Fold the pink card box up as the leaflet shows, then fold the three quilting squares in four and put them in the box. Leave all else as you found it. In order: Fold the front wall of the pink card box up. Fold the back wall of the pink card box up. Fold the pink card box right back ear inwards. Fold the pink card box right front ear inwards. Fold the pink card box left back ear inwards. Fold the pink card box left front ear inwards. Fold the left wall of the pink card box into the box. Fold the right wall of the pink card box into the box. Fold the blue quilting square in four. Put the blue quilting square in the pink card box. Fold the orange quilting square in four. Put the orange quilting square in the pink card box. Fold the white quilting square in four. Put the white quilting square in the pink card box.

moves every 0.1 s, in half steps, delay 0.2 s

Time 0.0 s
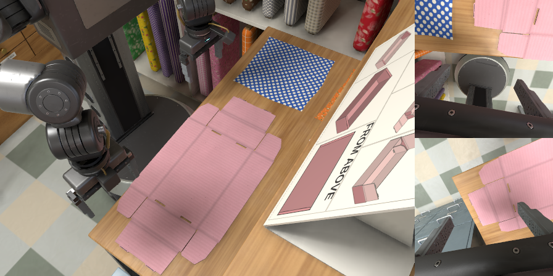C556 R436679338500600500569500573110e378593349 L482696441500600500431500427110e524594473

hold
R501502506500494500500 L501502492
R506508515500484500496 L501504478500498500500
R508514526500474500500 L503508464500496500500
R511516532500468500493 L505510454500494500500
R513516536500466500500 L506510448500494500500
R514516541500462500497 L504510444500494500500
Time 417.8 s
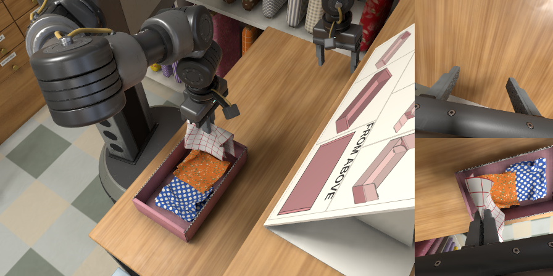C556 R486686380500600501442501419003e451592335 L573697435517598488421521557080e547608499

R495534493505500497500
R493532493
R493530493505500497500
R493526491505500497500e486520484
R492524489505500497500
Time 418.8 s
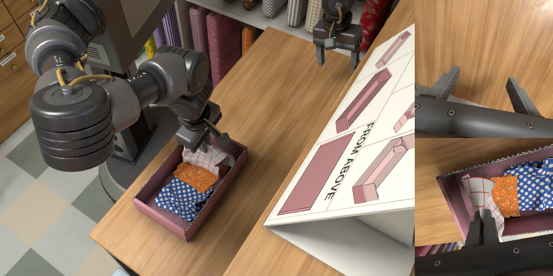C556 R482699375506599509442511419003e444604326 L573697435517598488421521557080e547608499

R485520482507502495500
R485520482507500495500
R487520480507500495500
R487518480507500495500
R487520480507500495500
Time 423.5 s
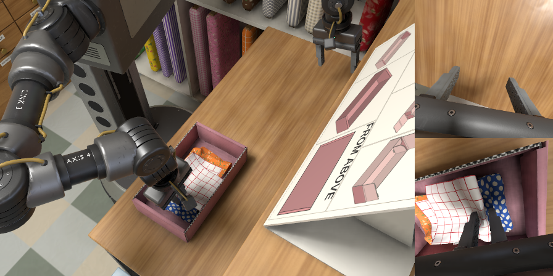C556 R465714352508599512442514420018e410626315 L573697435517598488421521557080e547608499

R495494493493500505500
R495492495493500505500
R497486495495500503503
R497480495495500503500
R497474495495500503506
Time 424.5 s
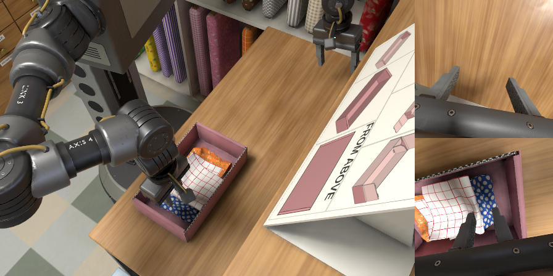C556 R463707349502600503442504419029e414621315 L573697435517598488421521557080e547608499

R509472507497500504508e523468508
R511472510e523464510
R512472512498500502507e523466510
R512474512
R515476510498500500510
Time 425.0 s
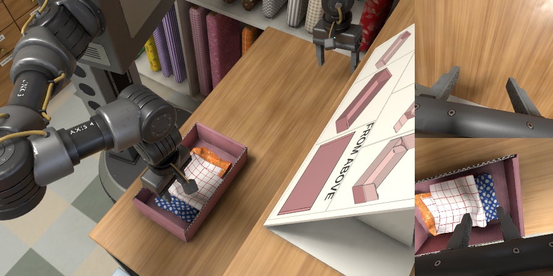C556 R466700351500600501441501419050e418614317 L573697435517598488421521557080e547608499

R515476510
R516478513500500502512
R520478513e523470510
R522478513500500500511e524462516
R522478515e522464515
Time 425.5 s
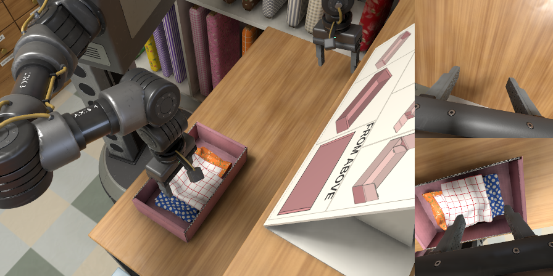C556 R469695353500600500441500419072e423608319 L573697435517598488421521557080e547608499

R522480515500500500510e524472514
R522480513
R521482511500500500507
R517486511
R513490510
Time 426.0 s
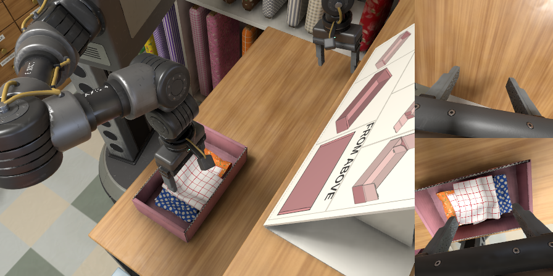C556 R475689357500600500441500419100e429602322 L573697435517598488421521557080e547608499

R507494505
hold
hold
hold
R501508504500500500496
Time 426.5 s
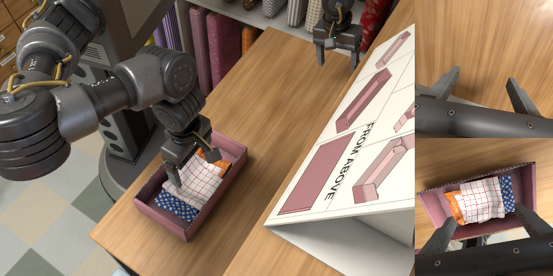C556 R476688358500600500441500419100e430600323 L573697435517598488421521557080e547608499

R503516509500500500492
R504524511
R506528511500500502489
R506532511498500502500
R508532513498500502494
R506534513
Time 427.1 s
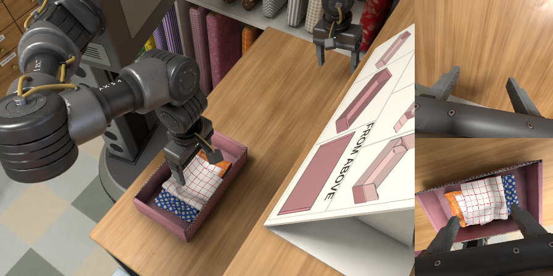C556 R477693360499600500441499419087e435603323 L573697435517598488421521557080e547608499

R506534513498500500495
R506534513
R506534513498500500496
R506530513
R506528511
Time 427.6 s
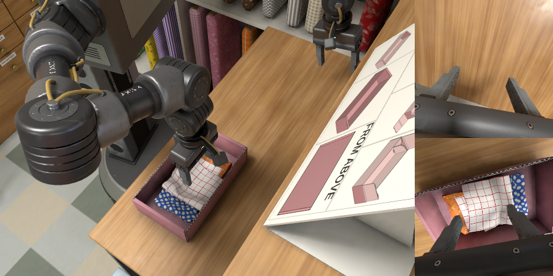C556 R479702363499600498441497419072e443607324 L573697435517598488421521557080e547608499

R504522511500500502500
R505518507e519504507
R501510504
R502504502500500500497
hold
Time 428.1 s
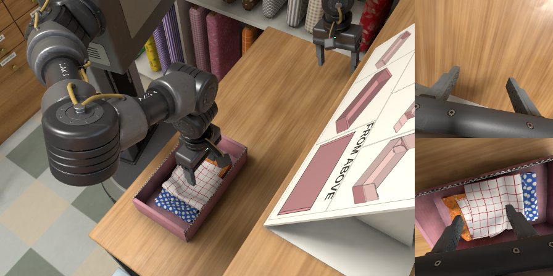C556 R480707365498600497441496419072e448610326 L573697435517598488421521557080e547608499

hold
hold
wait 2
R498510500
R498522500498500500500
R498532502
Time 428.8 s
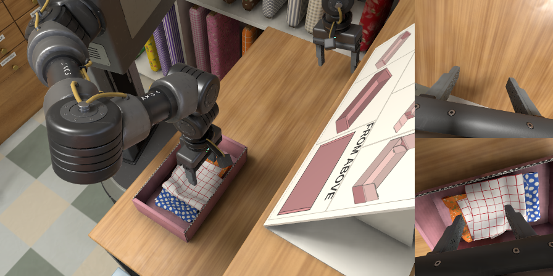C556 R480708365498600498441497419069e448610326 L573697435517598488421521557080e547608499

R500536502498500502500
R500534502
R498528500
R498520500
R498516500
